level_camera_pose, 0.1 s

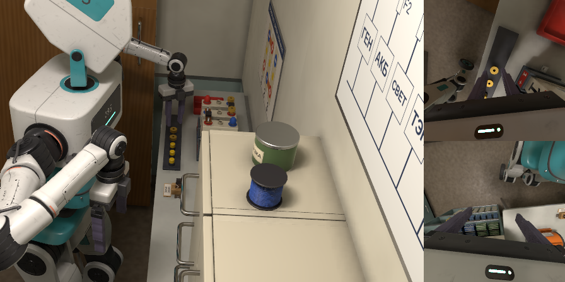R -158 965 938, 0 100 0, 23 0 97, 128. L -39 1193 1753, 0 100 0, 87 0 49, 39. Base. Camera 1253, 5 59 81, 100 -9 0
R461741485500600500523500597128 L490798688500600500587500549039 B500500500

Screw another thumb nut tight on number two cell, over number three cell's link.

R461741484
